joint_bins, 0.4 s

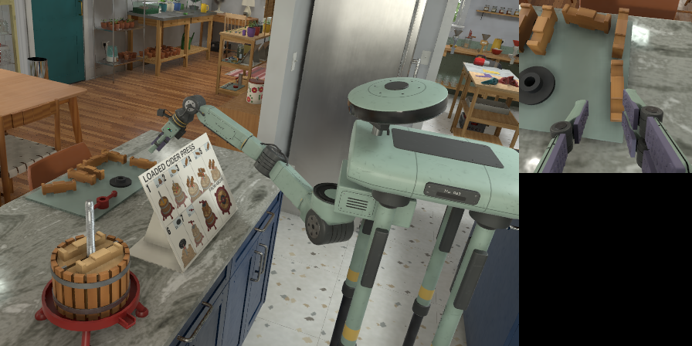R joints 54 94 -63 47 -99 76 -10, 936 -352 122, 60 2 -80, 2 -100 0, 38. Torso joints 619. Base. Camera 258 1182 808, 15 -90 -41, -97 -22 13

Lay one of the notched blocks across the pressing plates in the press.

121 123 125 108 128 118 115 80 128 128 128 128
